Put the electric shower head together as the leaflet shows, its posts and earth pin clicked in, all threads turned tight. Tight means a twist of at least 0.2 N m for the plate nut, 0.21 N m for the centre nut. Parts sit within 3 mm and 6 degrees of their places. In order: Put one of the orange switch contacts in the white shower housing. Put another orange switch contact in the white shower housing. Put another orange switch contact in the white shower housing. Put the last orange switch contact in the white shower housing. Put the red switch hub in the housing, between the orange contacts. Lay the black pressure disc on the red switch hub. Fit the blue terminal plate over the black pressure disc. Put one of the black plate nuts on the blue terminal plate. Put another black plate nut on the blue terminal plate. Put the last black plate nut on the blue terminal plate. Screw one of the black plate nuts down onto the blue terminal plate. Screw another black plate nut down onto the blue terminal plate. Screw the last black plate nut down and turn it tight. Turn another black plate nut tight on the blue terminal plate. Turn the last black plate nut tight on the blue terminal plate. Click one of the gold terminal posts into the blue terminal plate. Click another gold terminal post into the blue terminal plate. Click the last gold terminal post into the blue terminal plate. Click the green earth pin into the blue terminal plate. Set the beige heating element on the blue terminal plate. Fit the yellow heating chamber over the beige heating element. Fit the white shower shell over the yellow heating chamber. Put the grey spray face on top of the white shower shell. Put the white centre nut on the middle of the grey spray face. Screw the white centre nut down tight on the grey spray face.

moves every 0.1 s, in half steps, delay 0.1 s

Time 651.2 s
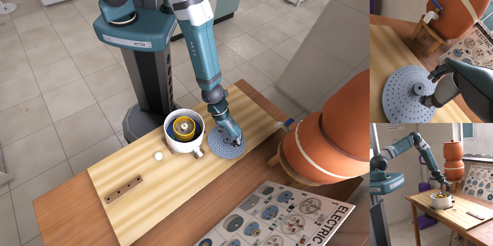C559 R551670331500600500572500430048t515515624i524578625m506578625e496543380

R507532507
R503526503
R499516501
hold
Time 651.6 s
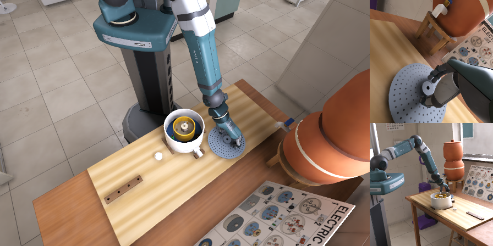C559 R553676332500600500572500431047t515515624i524578625m506578625e497547379

hold
R499502501500500500500
Rm500500501
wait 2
Rt500505500i500495500m500495500
hold
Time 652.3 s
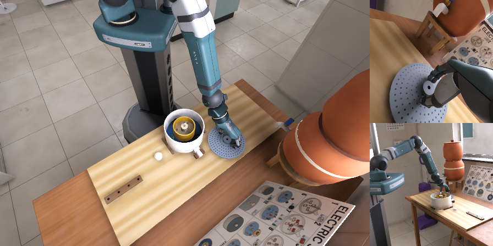C559 R553676333501600500572500431046t515516624i524577625m506578625e497547379

Ri500495500m500495500
Rt500504500i500495500m500495500
R500504500t500504500i500496500m500495500
Rt500504500i500495500m500495500
